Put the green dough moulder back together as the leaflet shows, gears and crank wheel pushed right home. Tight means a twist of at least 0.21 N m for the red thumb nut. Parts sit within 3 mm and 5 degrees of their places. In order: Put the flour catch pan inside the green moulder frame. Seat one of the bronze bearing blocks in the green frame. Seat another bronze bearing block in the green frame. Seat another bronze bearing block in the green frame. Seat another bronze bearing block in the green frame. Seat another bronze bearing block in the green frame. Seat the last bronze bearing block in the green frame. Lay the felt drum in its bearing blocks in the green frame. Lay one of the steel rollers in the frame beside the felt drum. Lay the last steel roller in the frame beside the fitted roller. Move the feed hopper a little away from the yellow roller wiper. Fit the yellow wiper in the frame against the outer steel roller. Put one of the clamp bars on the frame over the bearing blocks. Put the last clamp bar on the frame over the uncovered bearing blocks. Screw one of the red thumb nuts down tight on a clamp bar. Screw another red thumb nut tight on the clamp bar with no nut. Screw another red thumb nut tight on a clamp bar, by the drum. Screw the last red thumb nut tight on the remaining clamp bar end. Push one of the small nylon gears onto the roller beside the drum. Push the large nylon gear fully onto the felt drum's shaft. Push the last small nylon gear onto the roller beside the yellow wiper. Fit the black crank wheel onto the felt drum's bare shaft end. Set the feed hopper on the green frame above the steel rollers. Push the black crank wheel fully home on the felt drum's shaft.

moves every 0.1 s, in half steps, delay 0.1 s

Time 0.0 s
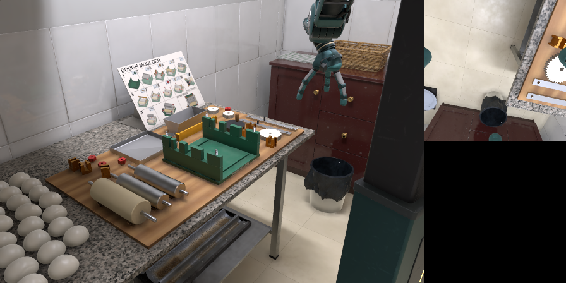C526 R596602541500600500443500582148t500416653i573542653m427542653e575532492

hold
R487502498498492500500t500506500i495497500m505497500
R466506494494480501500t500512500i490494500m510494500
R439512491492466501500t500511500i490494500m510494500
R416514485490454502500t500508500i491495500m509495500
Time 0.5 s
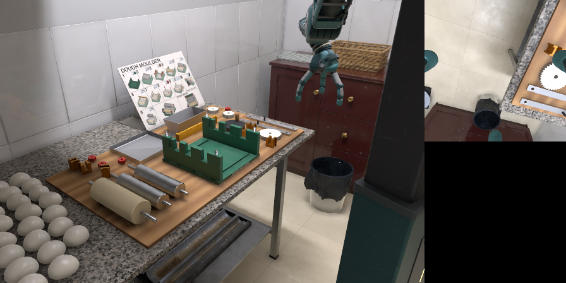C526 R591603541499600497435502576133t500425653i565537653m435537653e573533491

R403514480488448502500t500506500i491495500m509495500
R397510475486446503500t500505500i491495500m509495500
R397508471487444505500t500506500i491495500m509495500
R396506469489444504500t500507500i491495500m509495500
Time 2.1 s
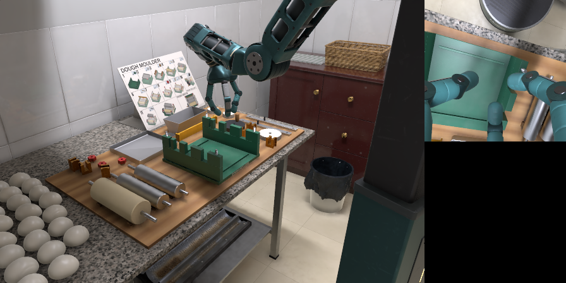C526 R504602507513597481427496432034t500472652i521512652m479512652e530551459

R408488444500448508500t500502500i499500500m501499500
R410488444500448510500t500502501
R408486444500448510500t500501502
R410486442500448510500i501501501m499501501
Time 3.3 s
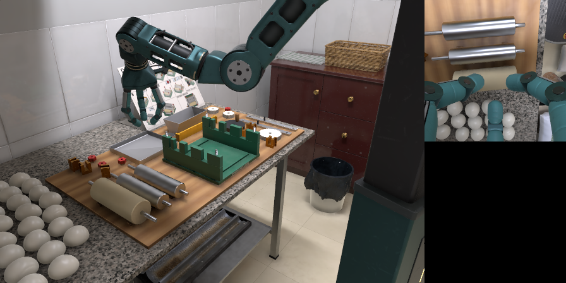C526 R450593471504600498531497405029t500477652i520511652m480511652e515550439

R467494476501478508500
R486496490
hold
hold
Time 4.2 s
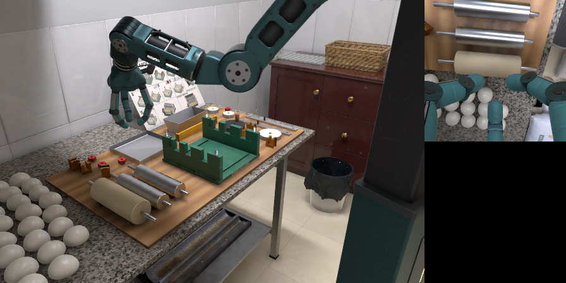C526 R443592467500600500544500410029t500477652i520512652m480511652e514550437

R500538500e500536500
R498550500e500542500
R500552500e500544500
R500546500e500544500
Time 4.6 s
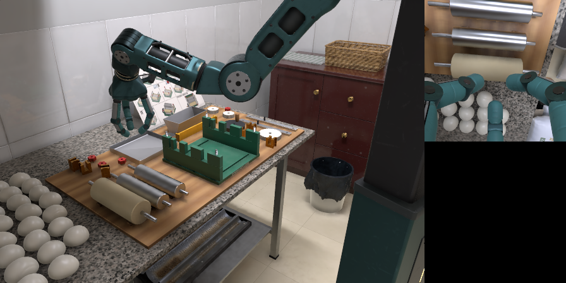C526 R444599467500600500544500410029t500477652i520512652m480511652e514556436

R500542500e500542500
R500540500e500542500
R500540500e500542500
R500542500e500542500
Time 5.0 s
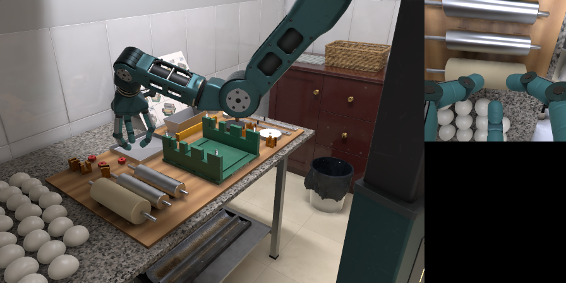C526 R444610467500600500544500410029t500477652i520512652m480511652e514568436

R500540500e500540500
R500538500e500540500
R500528500e498540500
R500514500e496526501
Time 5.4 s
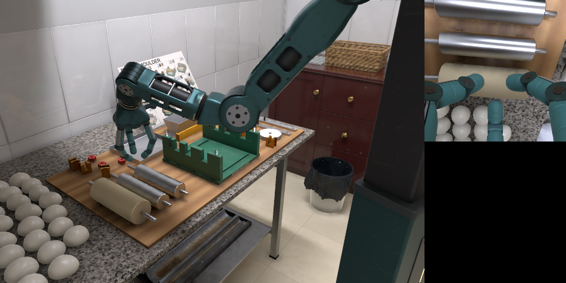C526 R444619467500600500544500410029t500477652i520512652m480511652e514576436

hold
hold
hold
hold
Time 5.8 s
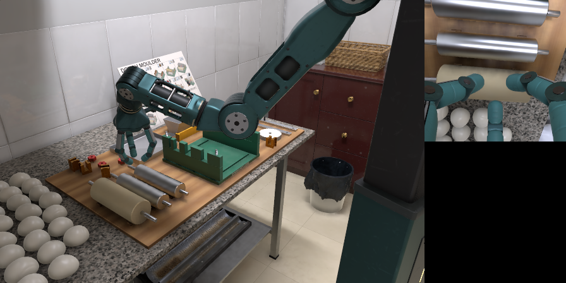C526 R444619467500600500544500410029t500477652i520512652m480511652e514577436

hold
B500500495
B500500484
B500500469
R503500504 B500500455
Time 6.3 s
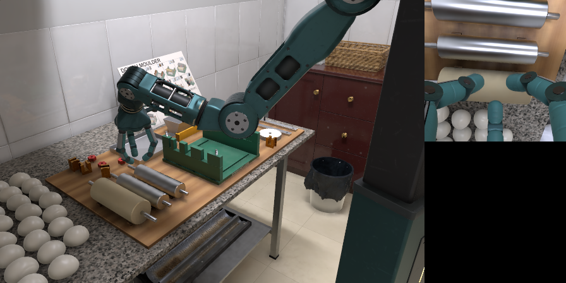C526 R445620470500600500541500409029t500477652i520512652m480511652e515577439

B500500444
R503500504 B500500435
B500500429
B500500425
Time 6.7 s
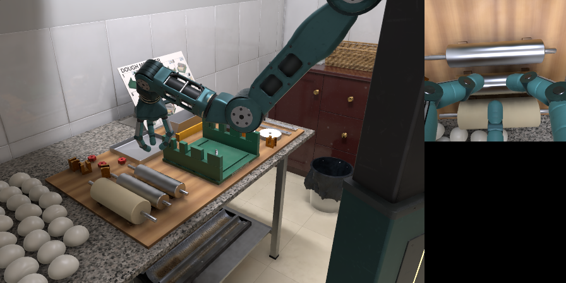C526 R458620492500600500525500403029t500477652i520512652m480511652e522577450

B500500424
B500500425
B500500430
B500500437
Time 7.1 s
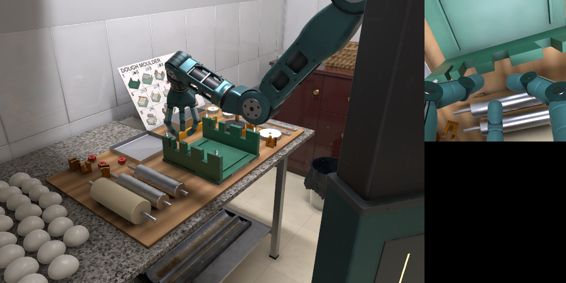C526 R479620516500600500503500400029t500477652i520512652m480511652e532577460

B500500446
B500500457
B500500471
R498500498 B500500486
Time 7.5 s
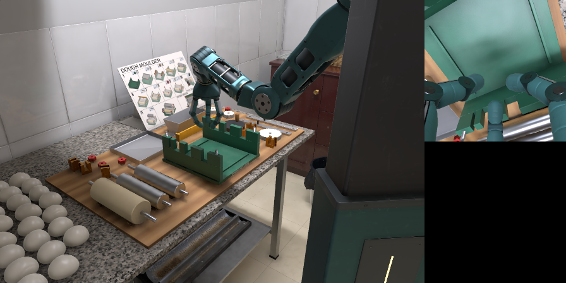C526 R496620529500600500488500401029t500477652i520512652m480511652e539577465

R496500499 B504500496
B513500501
B527500501
R501504506 B540500501
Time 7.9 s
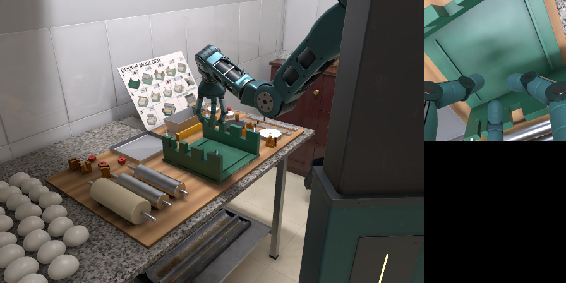C526 R498619531500600500486500401029t500477652i520512652m480511652e540577468

B550500500
B557500500
B563500500
B564500500
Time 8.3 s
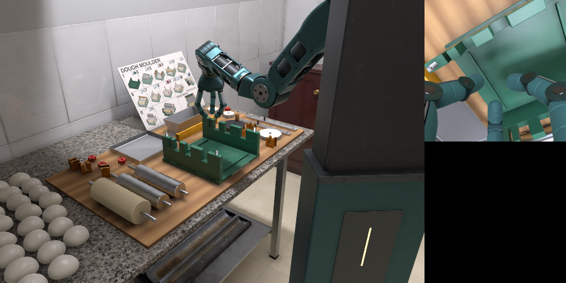C526 R497620555500600500486500401029t500477652i520512652m480511652e539577494

B562500500
B558500500
B550500500
B539500500
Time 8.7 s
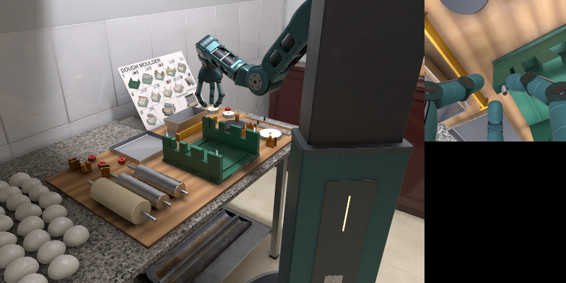C526 R497620581500600500486500401029t500477652i520512652m480511652e539577519

B526500500
B513500500
hold
hold
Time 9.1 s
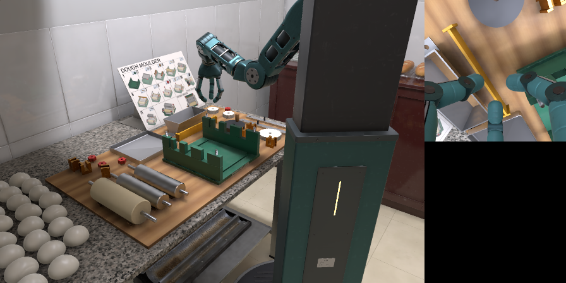C526 R497620591500600499486499401029t500477652i520512652m480511652e538577526

hold
hold
hold
R485506487500490500500
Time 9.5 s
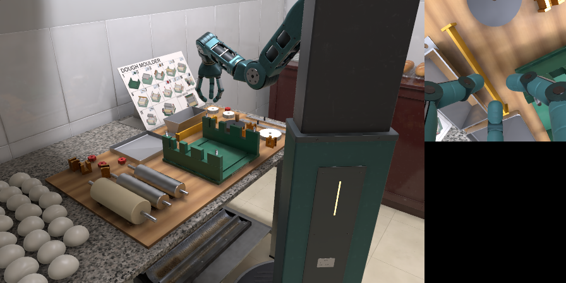C526 R497620590500600500486500401029t500477652i520512652m480511652e538577526

R467512468498480498500
R448516449498470498500
R435520437498462498500
R427526428498456498500
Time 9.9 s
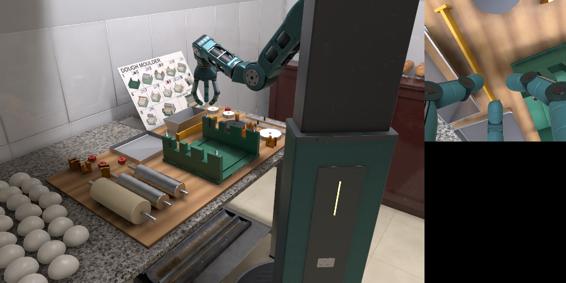C526 R490622584501600499499499400029t500477652i520512652m480511652e537578523

R427528426498454498500
R427528424498454500500
R426526422498454502500
R428524420500454502500
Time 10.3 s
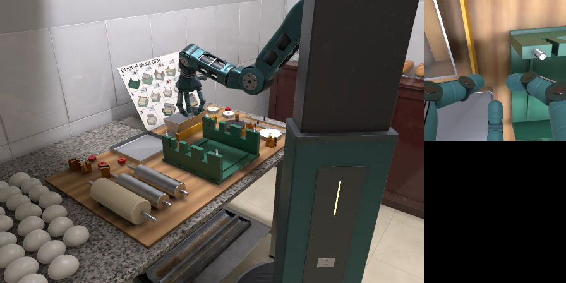C526 R473628567503600498536497407029t500477652i520512652m480511652e532579515

R430522422500454502500
R433522423501456504500
R438520428501460504500
R452516440501466504500
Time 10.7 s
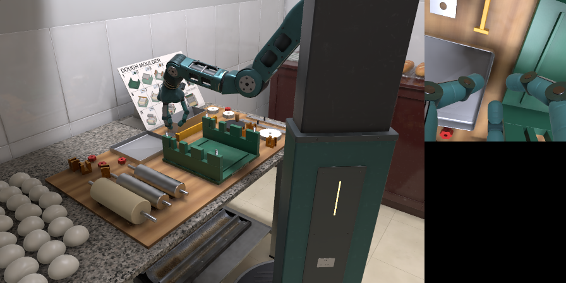C526 R460633552502600499562498421029t500477652i520512652m480511652e529578510

R465512456499474504500
R481508475499486504500
R493502493500496502500
hold
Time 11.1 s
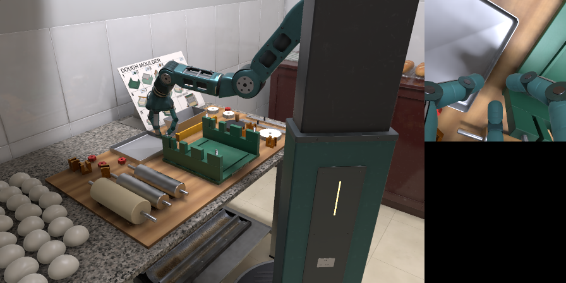C526 R451635542500600500576500435029t500477652i520512652m480511652e526578507

hold
R500510498
R497522494
R495534493
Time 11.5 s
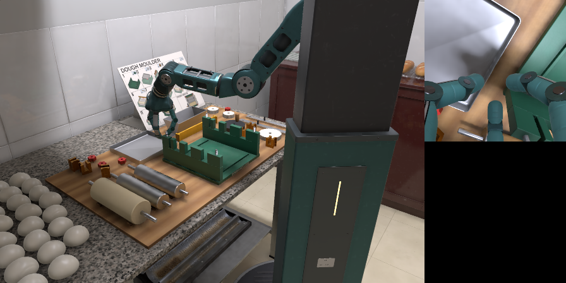C526 R451636542500600500576500435029t500477652i520512652m480511652e526578507

R493542493500498500500
R493548493
R495548493
R497544494
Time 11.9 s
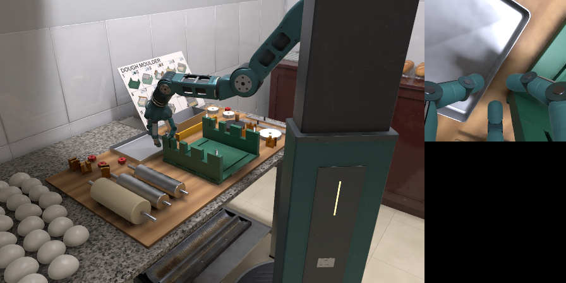C526 R450646540501600500576499435029t500477652i520512652m480511652e524576507

R498538498
R498528500
R500518500
R500510500
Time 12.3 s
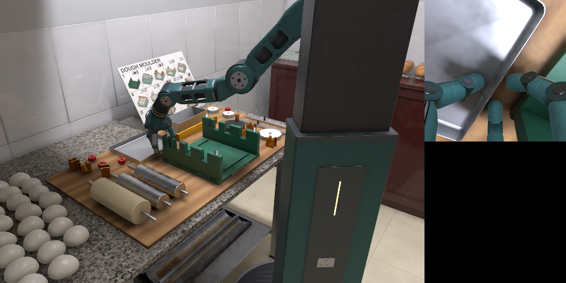C526 R449653540500600500576500435029t500477652i520512652m480511652e521574508

hold
hold
Rt500502500i498499500m501499500
Rt500504500i497498500m503498500
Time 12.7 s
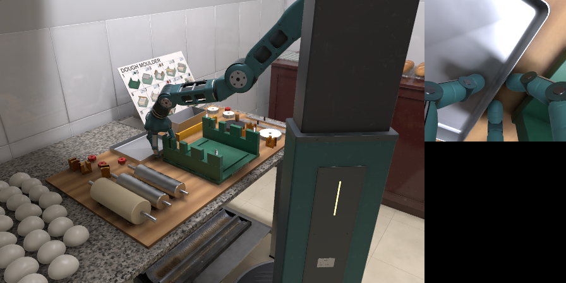C526 R449654540500600500576500435029t500477652i520511652m480511652e521574508

Rt500505500i496498500
Rt500504500i496498500m504498500
Rt500504500i496498500m504498500
Rt500504500i496498500
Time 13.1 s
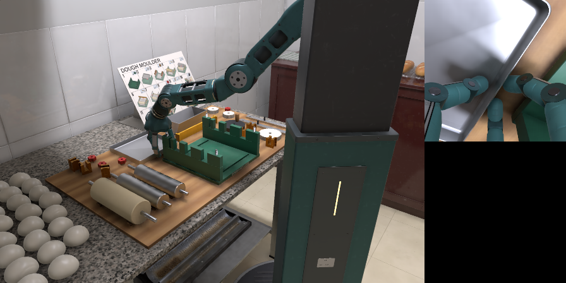C526 R449654540500600500576500435020t500482652i516509652m484509652e521574508

Rt500504500i496498500m504498500
Rt500504500i496498500m504498500
Rt500504500i496498500m504498500
Rt500504500i499500500m504498500
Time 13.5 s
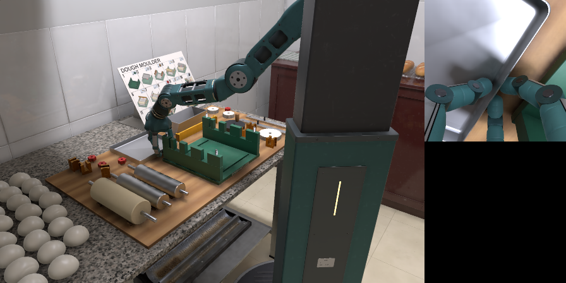C526 R449654540500600500576500435010t500487652i512507653m488507653e521574508

Rt500504501i501500500m505497500
Rt500499501m505497500
Rt500498500m506496499
Rt500502499i498499499m504498498
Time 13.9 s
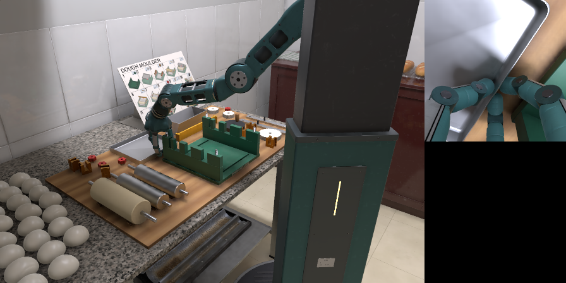C526 R449654540500600500576500435008t500489653i512507653m490506654e521574508

Rt500513494i486492492m516491490
Rt500523487i474485481m527484478
R500502502500500502500t500529481i470483474m534480468
R500494500506500509500t500529480i474485477m531482471
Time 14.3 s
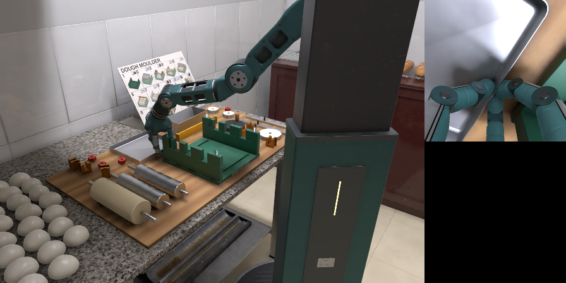C526 R449654540499600500576501435000t500490652i506503650m494503652e522574508

R502484500513500516500i475485478m530482472
R503464493518500521500i473485476m529483473
R504444489518500521500i474485477m529483474
R506424480513502514500t500530480m530483472
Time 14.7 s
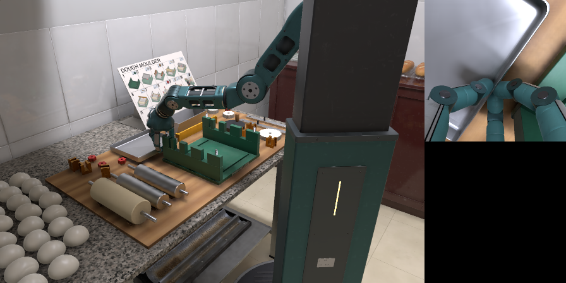C526 R450648539487599511575517436000t500489653i505503649m495503651e533583502

R511414471505502507500
R520412464503500504500
R531416458503500504500
R546424453
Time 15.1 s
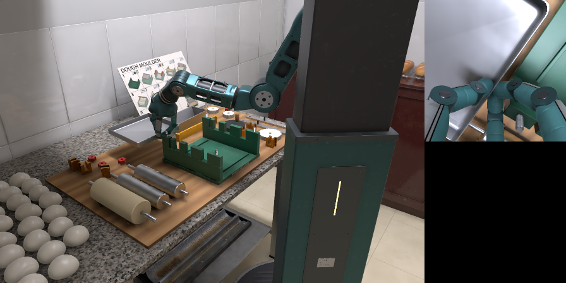C526 R454630532483598514574522436000t500489653i505503649m495503651e540587497

R562432450502498502500
R574444451
R581452454
R588466461500498500500
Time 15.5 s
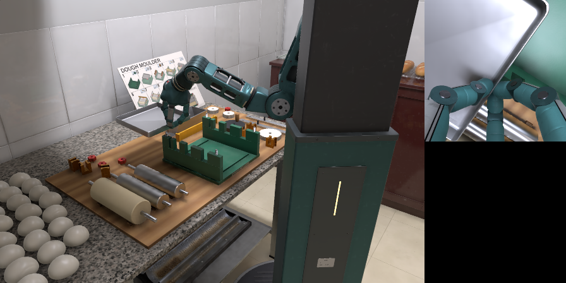C526 R468617521482597515574523437000t500489653i505503649m495503651e552591493

R594480470
R600496479
R601506487
R604512490
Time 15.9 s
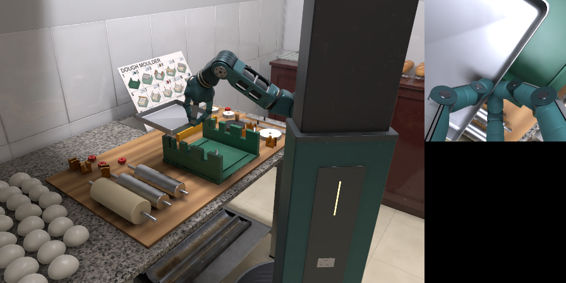C526 R486615517482597514575523438000t500489653i505503649m495503651e566593490

R602516493500500498500
R597524494
R586528494500500498500
R570528493500500498500
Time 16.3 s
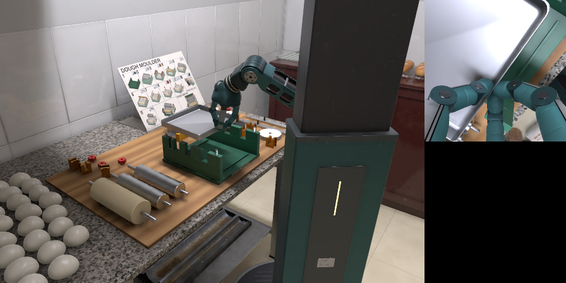C526 R507619515483598514575522438000t500489653i505503649m495503651e588592487

R550524495500500498500
R526514497
hold
hold
